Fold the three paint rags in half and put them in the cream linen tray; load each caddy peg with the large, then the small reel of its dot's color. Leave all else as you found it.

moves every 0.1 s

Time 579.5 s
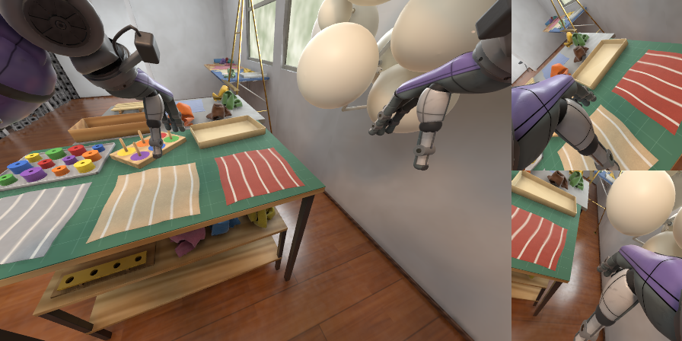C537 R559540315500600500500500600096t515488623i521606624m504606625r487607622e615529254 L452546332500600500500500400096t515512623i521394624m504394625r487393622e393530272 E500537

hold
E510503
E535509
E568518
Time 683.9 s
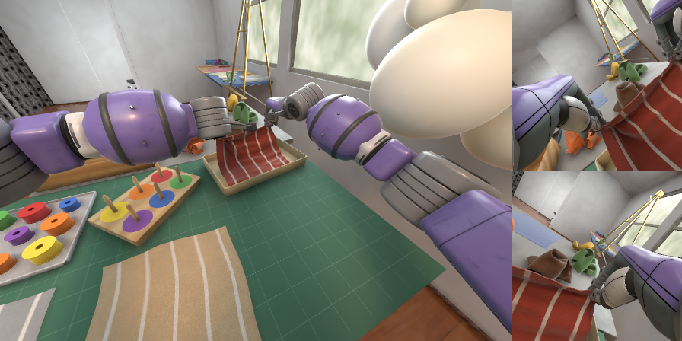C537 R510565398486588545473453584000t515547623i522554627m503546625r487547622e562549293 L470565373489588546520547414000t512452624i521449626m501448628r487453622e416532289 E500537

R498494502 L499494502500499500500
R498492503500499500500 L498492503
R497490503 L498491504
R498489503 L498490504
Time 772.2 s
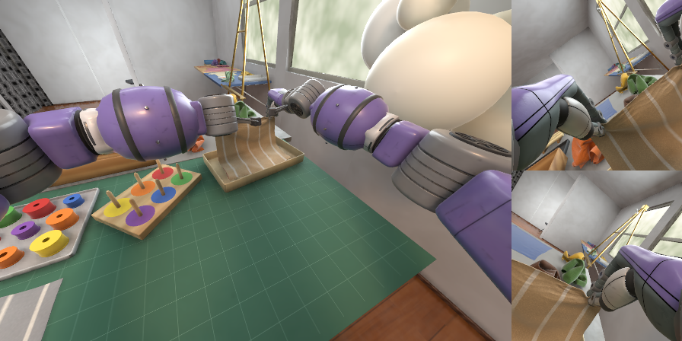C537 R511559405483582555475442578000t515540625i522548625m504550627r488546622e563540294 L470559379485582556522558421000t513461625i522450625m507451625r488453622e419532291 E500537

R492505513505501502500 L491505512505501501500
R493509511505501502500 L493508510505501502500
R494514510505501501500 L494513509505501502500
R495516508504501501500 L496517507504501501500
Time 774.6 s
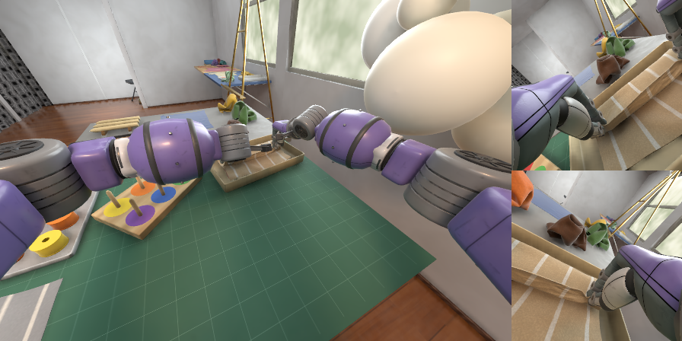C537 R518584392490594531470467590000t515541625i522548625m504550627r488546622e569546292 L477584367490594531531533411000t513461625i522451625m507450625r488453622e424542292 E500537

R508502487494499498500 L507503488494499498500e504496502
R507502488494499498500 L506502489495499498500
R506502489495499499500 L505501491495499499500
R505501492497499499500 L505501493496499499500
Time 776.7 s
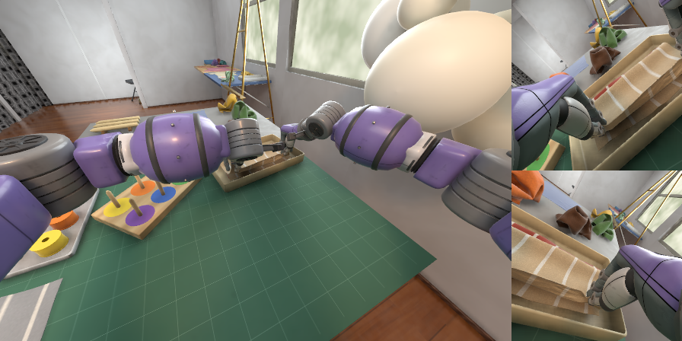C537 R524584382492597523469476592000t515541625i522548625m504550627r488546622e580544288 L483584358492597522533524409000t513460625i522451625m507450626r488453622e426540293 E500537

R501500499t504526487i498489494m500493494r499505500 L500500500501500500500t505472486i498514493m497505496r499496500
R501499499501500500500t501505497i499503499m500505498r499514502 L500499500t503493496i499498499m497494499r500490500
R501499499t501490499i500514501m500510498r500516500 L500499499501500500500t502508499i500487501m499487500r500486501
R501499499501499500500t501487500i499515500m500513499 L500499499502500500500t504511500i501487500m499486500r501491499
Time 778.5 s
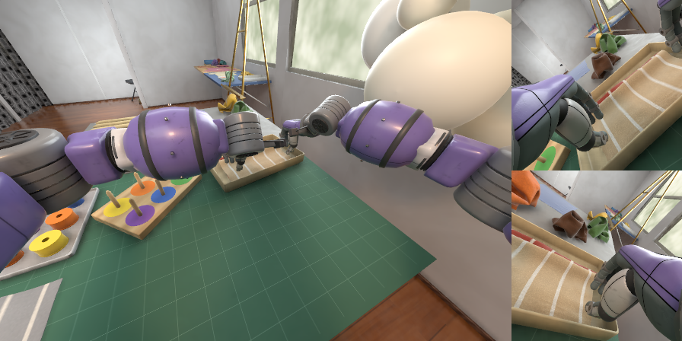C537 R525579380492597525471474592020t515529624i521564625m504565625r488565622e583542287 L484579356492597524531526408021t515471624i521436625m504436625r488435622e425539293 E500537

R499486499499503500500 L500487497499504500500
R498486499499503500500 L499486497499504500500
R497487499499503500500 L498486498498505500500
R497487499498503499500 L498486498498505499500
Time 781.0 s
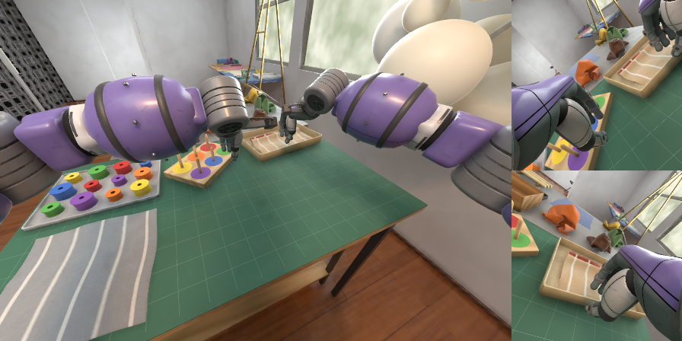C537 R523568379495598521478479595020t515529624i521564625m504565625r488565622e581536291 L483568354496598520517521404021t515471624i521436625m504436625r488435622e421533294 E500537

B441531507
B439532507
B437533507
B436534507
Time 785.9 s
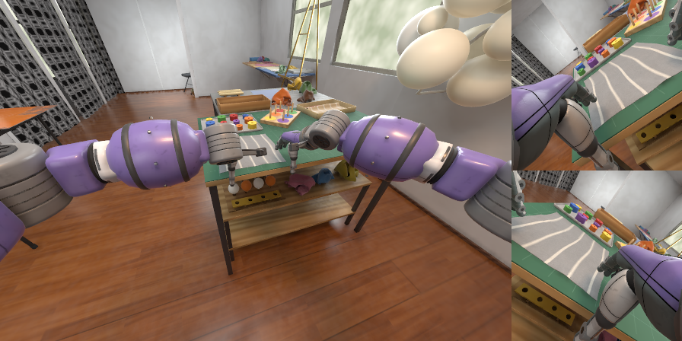C537 R524587374491597523467476591096t515488623i521606624m504607625r488607622e586545284 L477587360494597524524524406096t515512623i521396625m504394625r487393622e418542290 E500537

R499507504501498500500 L498507505502498500500
R498505504501498500500 L499505504
R499503503 L500503503
L500502501
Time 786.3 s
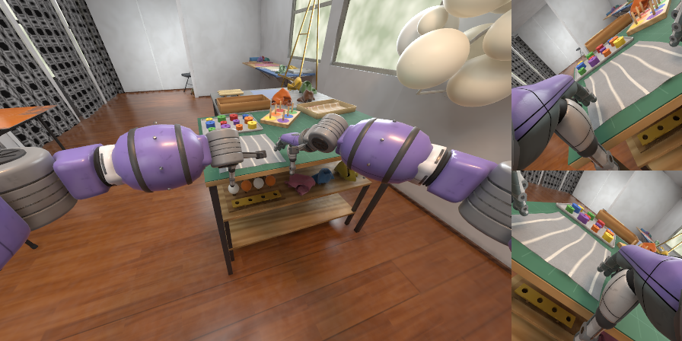C537 R524589375491597524465475590096t515488623i521606624m504607625r488607622e585547284 L476588361494597525525526407096t515512623i521396625m504394625r487393622e419544290 E500537

R500500500
hold
hold
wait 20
R500504500501499500500 L500504500500499501500
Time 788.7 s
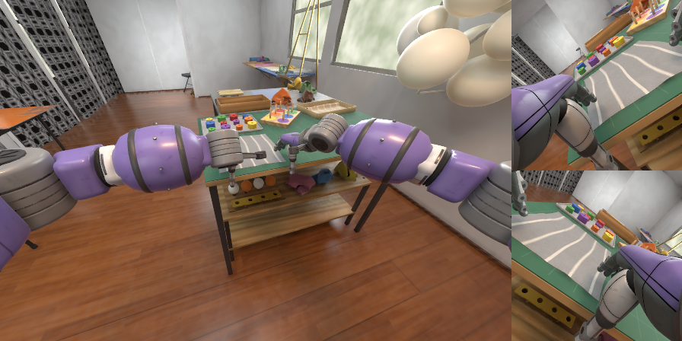C537 R524589375491597524465474590096t515488623i521606624m504607625r488607622e585547285 L476589361494597525525526407096t515512623i521396625m504394625r487393622e418544290 E500537

R500509500 L500508500
R500511500 L500510500
R499510500 L499509501
R499509499 L499509501
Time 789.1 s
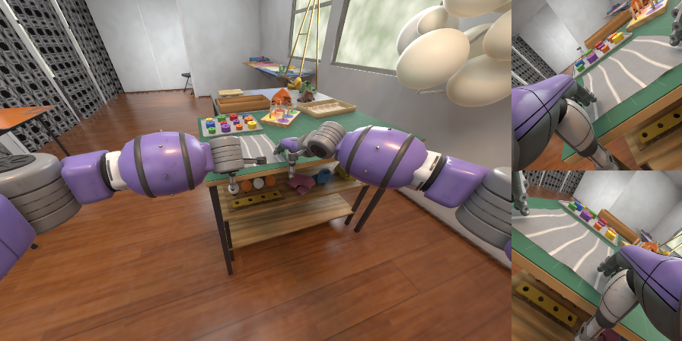C537 R523593375491596525465474590096t515488623i521606624m504607625r488607622e585549284 L476593362493597525526526407096t515512623i521396625m504394625r487393622e419546290 E500537

R500509499 L500509500
R500506500 L500506500
hold
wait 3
R500500500 L500501500
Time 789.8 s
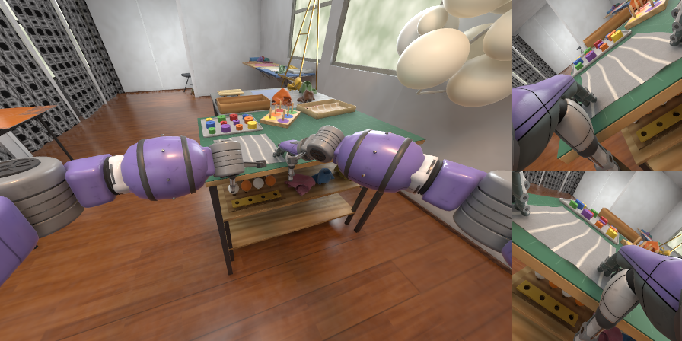C537 R523595375491597525465474590096t515488623i521606624m504607625r488607622e585550284 L476595362493597525526526407096t515512623i521396625m504394625r487393622e419547290 E500537

R500501500
L500502500
R500501500 L500502500
R500501500 L500502500
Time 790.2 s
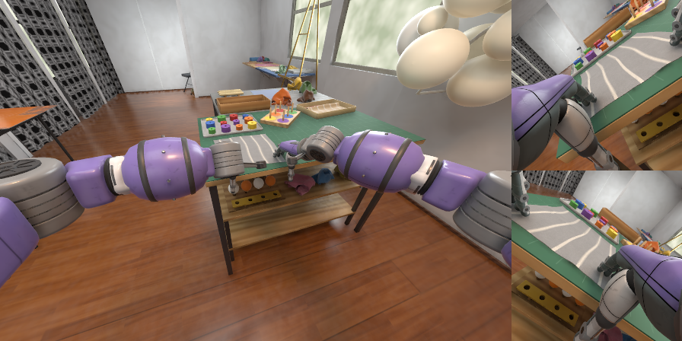C537 R523595375491596525465474590096t515488623i521606624m504607625r488607622e585550284 L476595362493597525526526407096t515512623i521396625m504393625r487393622e419548290 E500537

R500502500 L500502499i500498499
R500502499 L500502498
R501501497 L501502497i500498499m500501500
R502501496 L502502496i500497499
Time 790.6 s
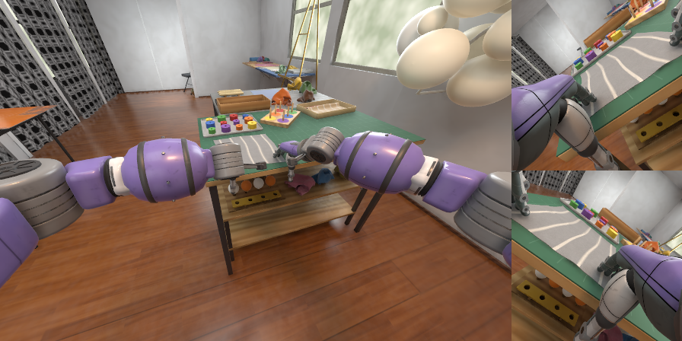C537 R523596375491596525465473590096t515488623i521606624m504608625r488607622e586551284 L476596361493596525526526407096t515512623i521395625m504392625r487393622e419548290 E500537

R502501495m500498501 L502502494
R502501493m500497501 L502502492m500503500
R502502492m500496501 L502501492
R503502493m500495501 L503501492m500505501
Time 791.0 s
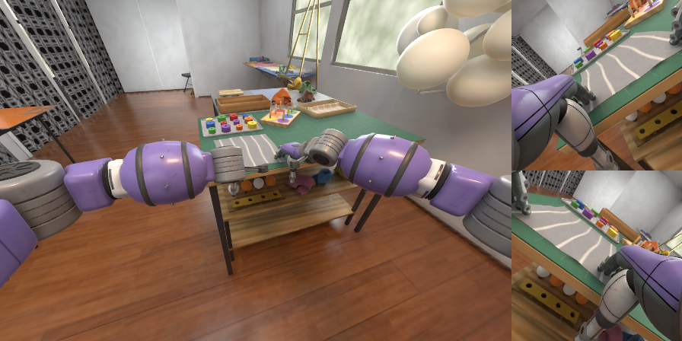C537 R524596372491596525465473590096t515488623i521606624m504609625r488607622e588551282 L477596358493596525526526407096t515512623i521392623m504391624r487393622e419549290 E500537

R502501493 L503502492i500501500m500505501
R502502493m500494501 L503502492
R503502493i500499500 L503502492i500502501m501506502
R503502492m500493501 L503502492m501506502
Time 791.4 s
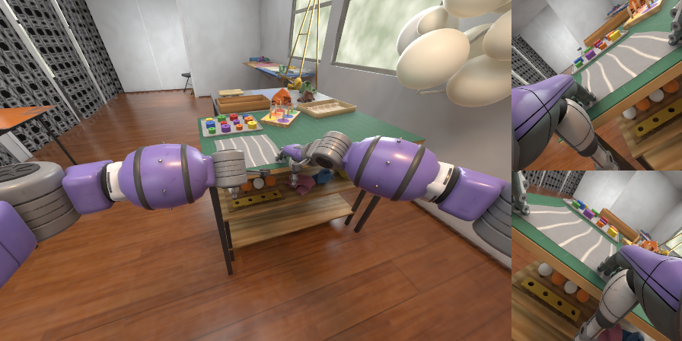C537 R525596369491596525465473590096t515488623i521607624m504609625r488607622e590551280 L478596355493596526526527407096t515512623i521393624m504392625r487393622e418549289 E500537

R503502492 L503502492
R502502493i500499501 L503502491m500507501
R503502493m500493501 L503502491
R503502492 L503502492
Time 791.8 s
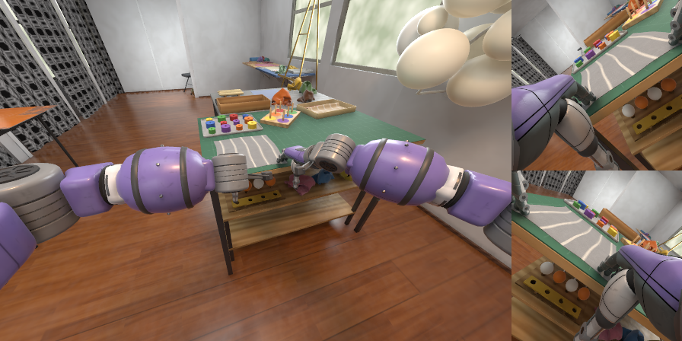C537 R526596366490596525465473590096t515488623i521606624m504608625r488607622e593551279 L479596352493596526526527407096t515512623i521393624m504392625r487393622e418550289 E500537

R503502492499500500500 L503503492i500502500m500508501
R502502493m501493501 L503502492
R502502493 L503502491i500502501
R502502493m501492502 L503502492m500509502
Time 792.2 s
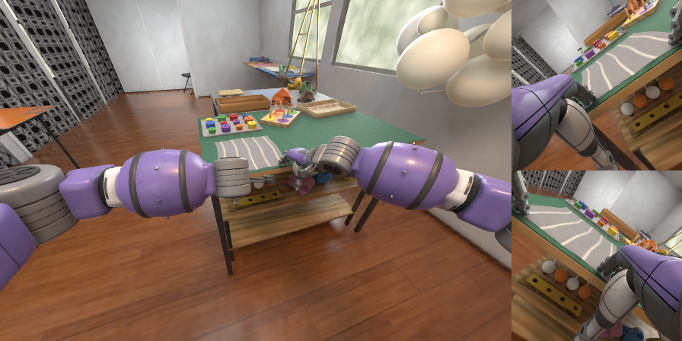C537 R527596363490596525465473590096t515488623i521606624m504607625r488607622e595552277 L480596348492596526526527407096t515512623i521394624m504392625r487393622e418550289 E500537

R502502494 L503502494
R501502496m500493502 L502502496
R501503497 L502502497i501502501
L501502498m500510501
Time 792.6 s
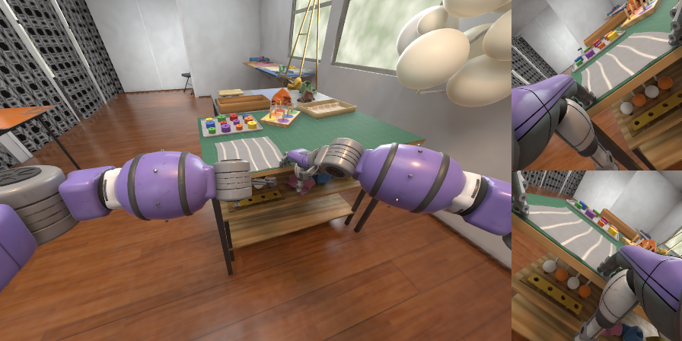C537 R528596361490596526465473589096t515488623i521606624m505607625r488607622e596552276 L481596347492596526526527407096t515512623i521394624m504392625r487393622e418550289 E500537

Rm500492501
hold
Rm499491501 Lm499509501
Li500501500
R500501500 L501501499
R500498500 L500498499i499501500
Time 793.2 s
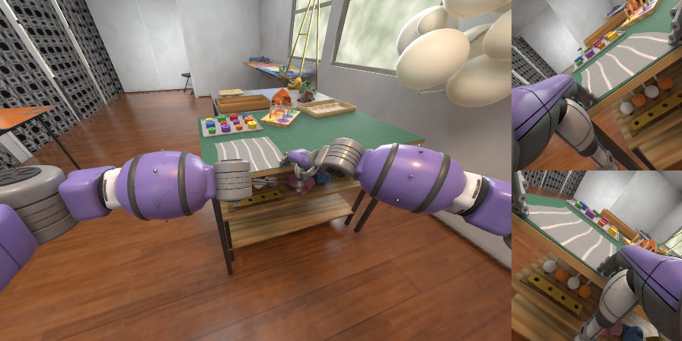C537 R528596361490596525464473589096t515488623i521605624m504606625r488607622e596552276 L481596347492596526526527407096t515512623i522397625m504395625r487393622e418550289 E500537

R500495501498501500500 L500495501498501499500
R499493502 L500493503i500496499m500505501
R498493505499500500500m500498500 L498493506i500494498m501500501
R497495509m500505499 L497496510m501494499
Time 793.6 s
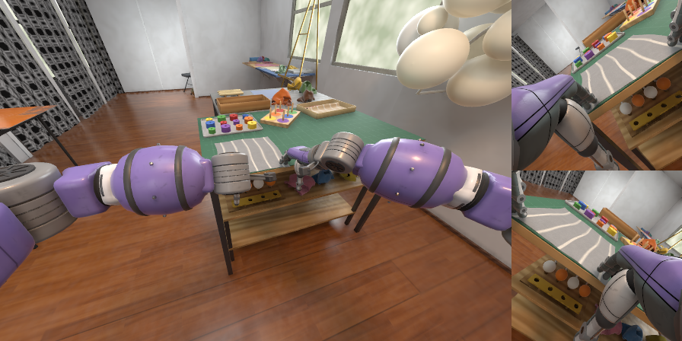C537 R527593361490597524465474590096t515488623i521605624m504599626r488607622e596550277 L481593347493597524525525407096t515512623i521398626m503402626r487393622e417549289 E500537

R496498513m500507499 L495499515i500497499m501493499
R495500516 L495500519m500494499
R495500517 L495500520e501496501
R496500516 L495500518
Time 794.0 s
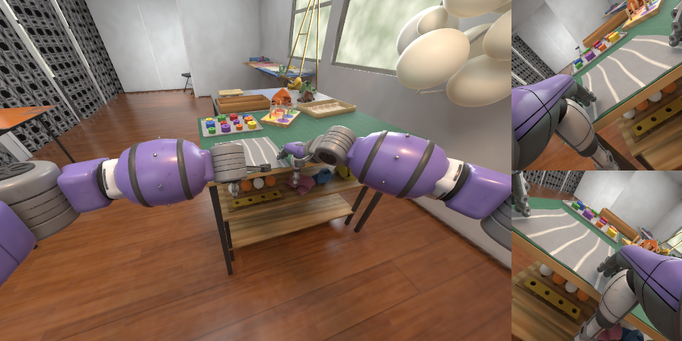C537 R525593368490597523465475590096t515488623i521605624m504606625r488607622e591550281 L478593355493597524525525406096t515512623i521394624m504394625r487393622e418548289 E500537

R496501513 L495500515
R497503508 L497503510
R499505505 L499505505
R499507502 L499506503
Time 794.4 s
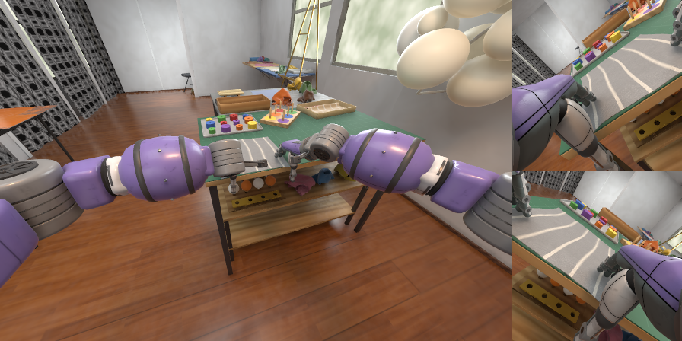C537 R524594372490597523465475590096t515488623i521605624m504606625r488607622e587550283 L477594360493597524525525406096t515512623i521394624m504394625r487393622e419549290 E500537

R499506501 L499506501
L500504500
hold
Rm501501500
